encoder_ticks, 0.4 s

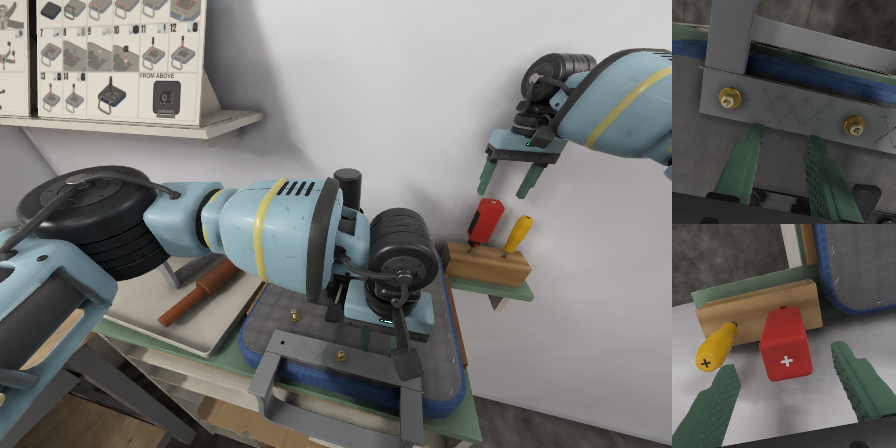R joints 133 31 -98 43 -79 104 -155, 635 -369 261, 1 1 -100, 23 97 1, 70. L joints 123 3 -94 101 -81 84 -96, 371 -71 114, 0 0 -100, 23 97 0, 32. Torso joints 437. Base. Head 0 35. Camera 185 0 485, 82 0 -57, 0 -100 0
3563,2406,932,2534,1144,3227,280,70,3452,2077,974,3199,1129,3005,959,32,437,0,0,2048,2047,2446

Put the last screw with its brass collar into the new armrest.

3556,2388,931,2503,1138,3219,265,70,3443,2230,959,3244,1115,3011,852,32,436,0,0,2048,2048,2446
